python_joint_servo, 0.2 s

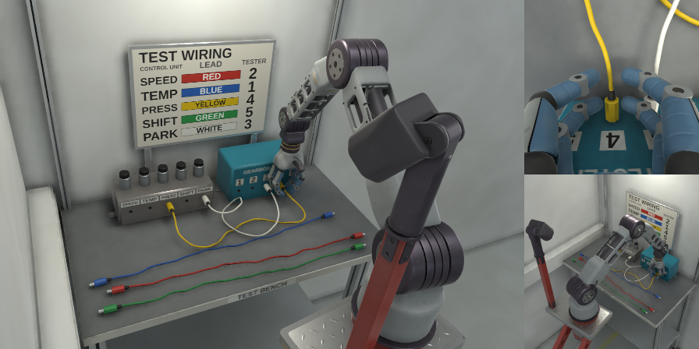R joints 14 50 92 0 40 -97, 792 -149 55, -3 1 -100, 13 99 0, 22, tips 19 -19 146, 18 18 146, -18 18 146, -18 -19 146. Torso joints 535. Base. Camera -124 626 905, 67 -49 -56, -53 -84 10
arm.servo_j([0.249, 0.872, 1.607, -0.001, 0.697, -1.689])
arm.gripper.move(0.022)
arm.move_thumb(0.019, -0.019, 0.146)
arm.move_index(0.018, 0.018, 0.146)
arm.move_middle(-0.018, 0.018, 0.146)
arm.move_ring(-0.018, -0.019, 0.146)
torso.move(0.535)
base.move(0.000, 0.000, 0.000)

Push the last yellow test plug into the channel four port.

arm.gripper.move(0.025)
arm.move_thumb(0.019, -0.020, 0.146)
arm.move_index(0.018, 0.021, 0.147)
arm.move_middle(-0.018, 0.020, 0.147)
arm.move_ring(-0.018, -0.020, 0.147)
